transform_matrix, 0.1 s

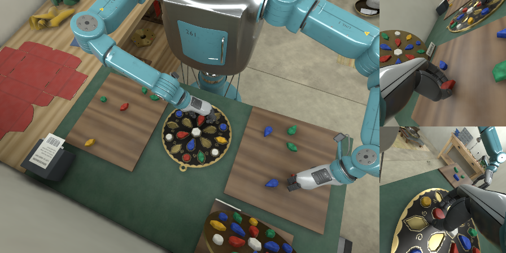R 408 96 25, 0 0 -100, -17 98 0, 40, tips 15 19 124, 21 73 125, 4 75 125. L 514 478 27, 0 0 -100, -67 74 0, 20, tips 15 -28 125, 21 -63 125, 4 -63 125. Base. Camera 720 236 732, -34 -22 -92, -39 92 -7
right matrix: -0.985 -0.173 0.001 0.408 -0.173 0.985 -0.001 0.096 0.000 -0.002 -1.000 0.025; gripper: 0.040; thumb: 0.015 0.019 0.124; index: 0.021 0.073 0.125; middle: 0.004 0.075 0.125
left matrix: -0.743 -0.669 -0.002 0.514 -0.669 0.743 0.001 0.478 0.001 0.003 -1.000 0.027; gripper: 0.020; thumb: 0.015 -0.028 0.125; index: 0.021 -0.063 0.125; middle: 0.004 -0.063 0.125
base: 0.000 0.000 0.000

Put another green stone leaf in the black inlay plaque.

right matrix: -0.980 -0.198 0.001 0.407 -0.198 0.980 -0.001 0.093 0.000 -0.002 -1.000 0.044; gripper: 0.039; thumb: 0.015 0.021 0.124; index: 0.021 0.073 0.126; middle: 0.004 0.074 0.125
left matrix: -0.743 -0.669 -0.002 0.514 -0.669 0.743 0.001 0.478 0.001 0.002 -1.000 0.032; gripper: 0.004; thumb: 0.016 -0.039 0.122; index: 0.020 -0.056 0.123; middle: 0.004 -0.058 0.123
